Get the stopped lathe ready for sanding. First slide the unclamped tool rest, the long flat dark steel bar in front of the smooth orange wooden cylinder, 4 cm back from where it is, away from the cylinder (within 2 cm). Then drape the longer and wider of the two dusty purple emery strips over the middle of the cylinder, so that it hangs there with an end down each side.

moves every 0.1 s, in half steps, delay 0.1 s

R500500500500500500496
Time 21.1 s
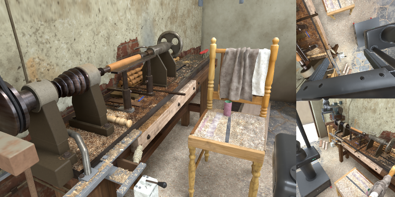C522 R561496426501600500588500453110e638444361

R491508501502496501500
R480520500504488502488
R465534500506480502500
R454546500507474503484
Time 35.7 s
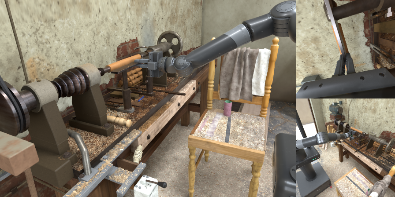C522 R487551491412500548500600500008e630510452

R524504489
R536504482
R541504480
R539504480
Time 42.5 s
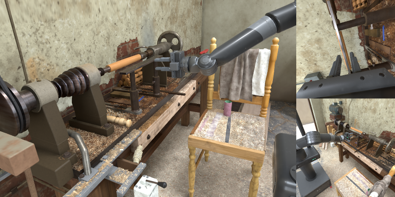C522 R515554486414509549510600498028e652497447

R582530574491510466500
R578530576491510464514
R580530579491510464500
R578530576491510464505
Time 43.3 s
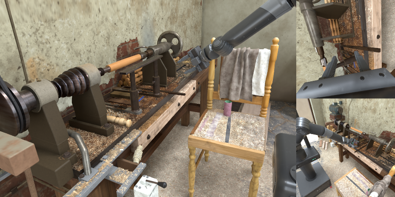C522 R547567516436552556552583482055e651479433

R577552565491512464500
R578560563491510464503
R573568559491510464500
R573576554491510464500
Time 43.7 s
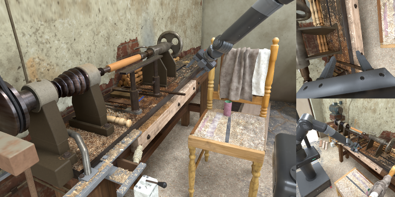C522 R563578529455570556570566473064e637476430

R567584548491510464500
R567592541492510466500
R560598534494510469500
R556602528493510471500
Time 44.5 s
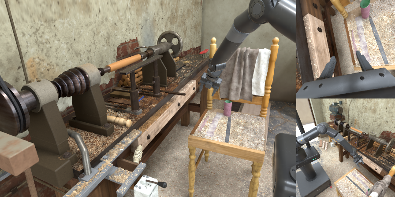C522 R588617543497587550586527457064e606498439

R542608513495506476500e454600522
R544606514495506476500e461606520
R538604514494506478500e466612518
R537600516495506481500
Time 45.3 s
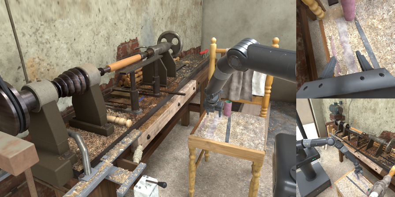C522 R603658549524587543587501450064e594540447

R510558517501500498500
R509546515
R503526508
hold
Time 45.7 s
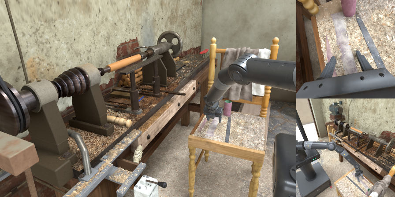C522 R605669553525587543586500450064e597554449

hold
hold
hold
hold
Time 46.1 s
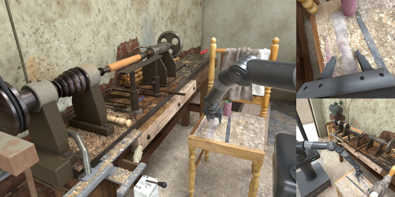C522 R605670553525587543586500450064e598556449

hold
hold
hold
hold
R500502500
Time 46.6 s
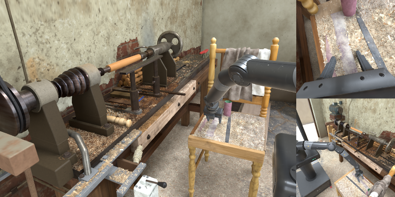C522 R605670553525587543586500450064e598556449

R502506501
R502510501
R502512501
R500512500
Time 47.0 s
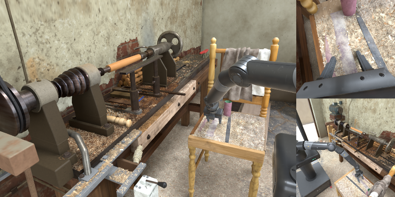C522 R605671553525587543586500450064e598557449

R500510500
R500510500
R500510500
R500512500
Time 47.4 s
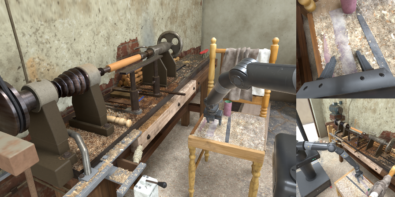C522 R605673553525587543586500450064e599559449

R500500500
hold
hold
hold
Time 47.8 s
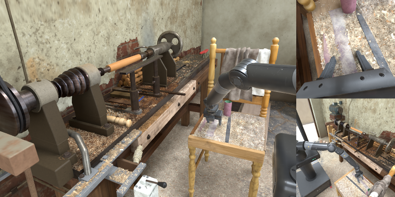C522 R605673553525587543586500450064e599560449

R500500500500500500500
hold
R500500500500500500460
R500500500500500500460
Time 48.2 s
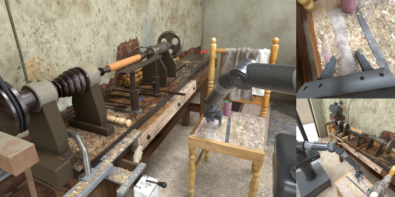C522 R605673553525587543586500450064e599560449

R500500500500500500460
hold
hold
hold
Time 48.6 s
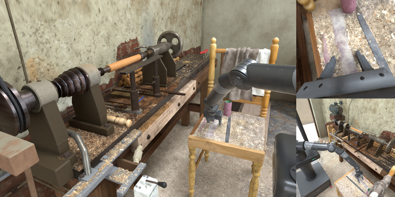C522 R605673553525587543586500450064e599560449

hold
R500500500500500500460
R500500500500500500460
R500500500500500500490
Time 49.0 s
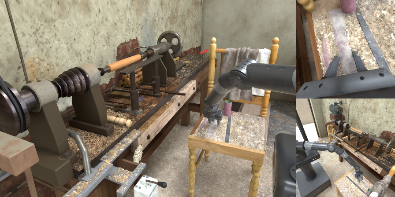C522 R605673553525587543586500449041e599560449

R500500500500500500490
R500500500500500500490
R500500500500500500490
R500500500500500500490
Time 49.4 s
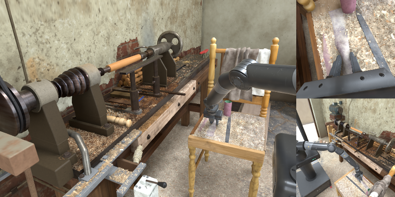C522 R605673553526587543586499449031e599560449

R500500500500500500490
R500500500500500500493
R500500500500500500492
R500500500500500500490
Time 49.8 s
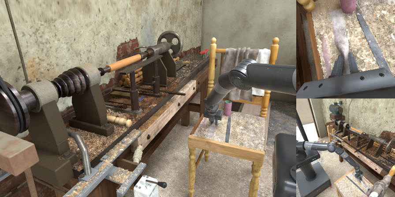C522 R605673553526587543586499449021e599560449

R500500500500500500490
R500500500500500500493
R500500500500500500495
R500500500500500500495
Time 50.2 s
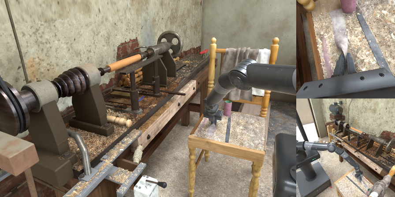C522 R605673553526587543586499449011e599560449

R500500500500500500495
hold
hold
hold
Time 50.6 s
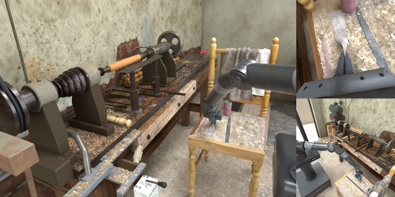C522 R605673553526587543586499449003e599560449

hold
hold
hold
hold
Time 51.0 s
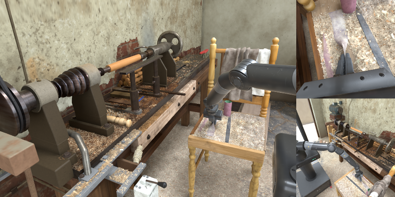C522 R605673553526587543586499449003e599560449

hold
hold
hold
hold
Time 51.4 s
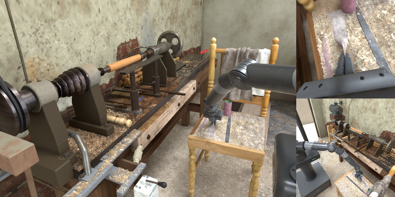C522 R605673553526587543586499449003e599560449

hold
hold
hold
hold
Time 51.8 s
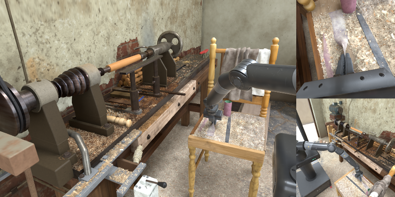C522 R605673553526587543586499449003e599560449

hold
hold
hold
hold
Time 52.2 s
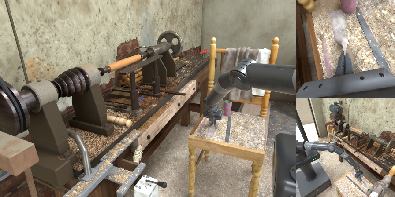C522 R605673553526587543586499449003e599560449

hold
hold
hold
hold
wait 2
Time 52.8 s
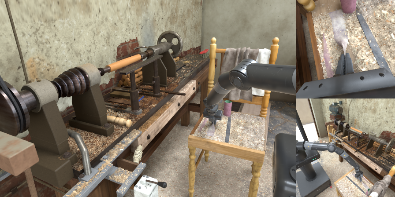C522 R605673553526587543586499449003e599560449

hold
hold
hold
hold
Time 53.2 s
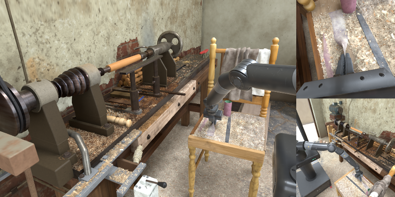C522 R605673553526587543586499449003e599560449

hold
hold
hold
hold
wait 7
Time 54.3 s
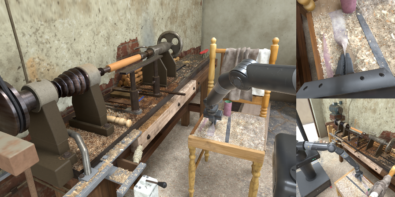C522 R605673553526587543586499449003e599560449

hold
hold
hold
hold
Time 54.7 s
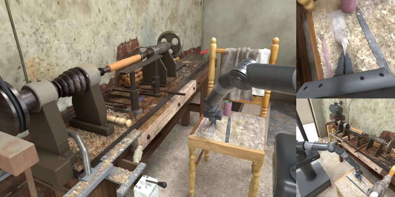C522 R605673553526587543586499449003e599560449

hold
hold
hold
hold
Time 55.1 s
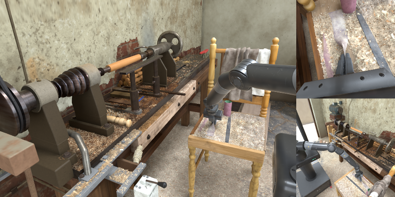C522 R605673553526587543586499449003e599560449

hold
hold
hold
hold
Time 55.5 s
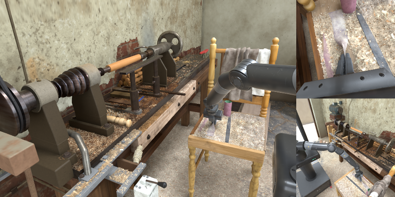C522 R605673553526587543586499449003e599560449

hold
hold
hold
hold
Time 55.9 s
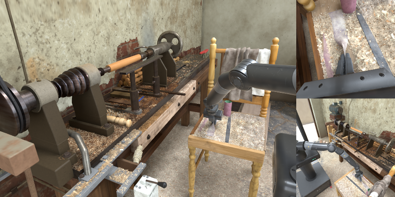C522 R605673553526587543586499449003e599560449

hold
hold
hold
hold
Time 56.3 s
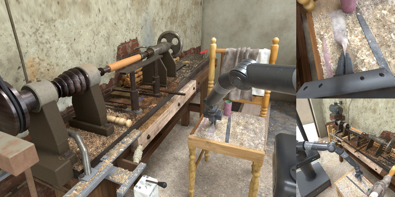C522 R605673553526587543586499449003e599560449

hold
hold
hold
hold
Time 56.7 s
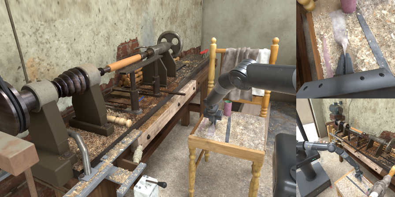C522 R605673553526587543586499449003e599560449

hold
hold
hold
R499476497
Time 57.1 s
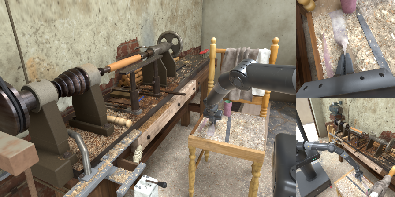C522 R605673553526587543586499449003e599560449

R498452495
R495424491
R495410487
R493394486
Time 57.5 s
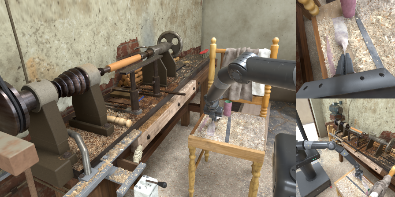C522 R605665552525587543586500450003e596551449

R493390486500500500500
R488388482500496500500
R487390479502494501500
R484392476502490501500
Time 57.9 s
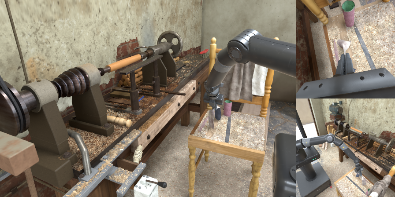C522 R603643549525587544587500451003e593529445

R479394472502488501500
R476394468502484501500
R474396465504482502500
R471398462504478500500
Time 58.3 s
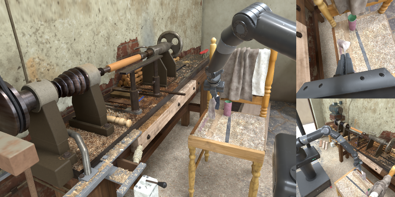C522 R598618542519586548592502460003e593502434

R467400460506476500500
R465400459506474502500
R466400457506474502500
R466402457504472502500
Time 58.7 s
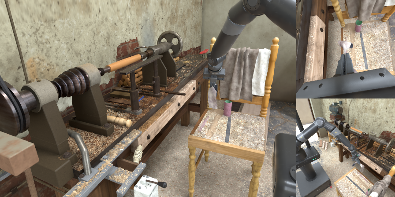C522 R592599535510584554597504475003e596487425

R464402457504472502500
R466400457506474502500
R464400457506474500500
R464402457506472500500
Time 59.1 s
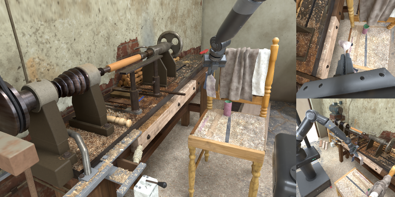C522 R584579526498582558600506495003e605471413

R464402457506472502500
R465402455506474502500
R463402454506474502500
R460404455504472502500
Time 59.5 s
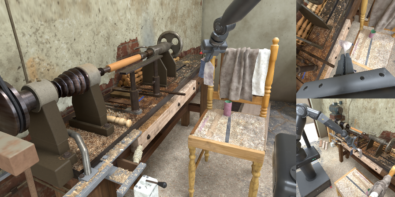C522 R577558517486579560599506515003e616459402

R457402458506472502500
R449406457506472502500
R440410457506470502500
R432416460506470502500
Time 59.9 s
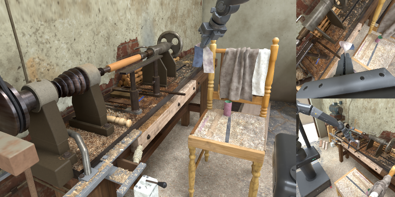C522 R568538508473576559594506534003e627452392

R425422462506472502500
R416428462506472502500
R410436466506472502500
R403446472506474502500
